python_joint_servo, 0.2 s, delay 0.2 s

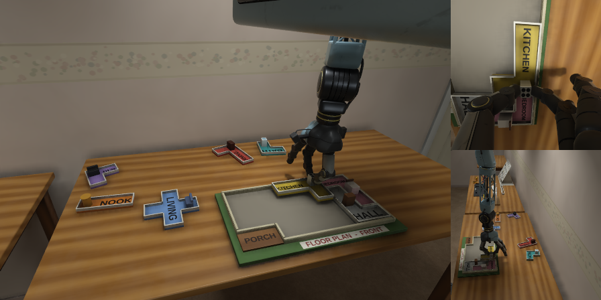R joints 20 69 2 114 9 -6 -26, 555 -150 66, 6 0 -100, 100 -3 6, 15, tips 0 -21 175, 30 95 177, 0 18 177, -30 95 176. Torso joints 790. Camera -4 286 491, 85 -24 -47, -27 -96 1
arm.servo_j([0.348, 1.212, 0.044, 1.983, 0.153, -0.109, -0.456])
arm.gripper.move(0.015)
arm.move_thumb(0.000, -0.021, 0.175)
arm.move_index(0.030, 0.095, 0.177)
arm.move_middle(0.000, 0.018, 0.177)
arm.move_ring(-0.030, 0.095, 0.176)
torso.move(0.790)

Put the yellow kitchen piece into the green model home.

arm.servo_j([0.353, 1.227, 0.044, 1.968, 0.149, -0.109, -0.457])
arm.gripper.move(0.000)
arm.move_thumb(0.000, 0.003, 0.164)
arm.move_index(0.030, 0.094, 0.177)
arm.move_middle(0.000, -0.017, 0.159)
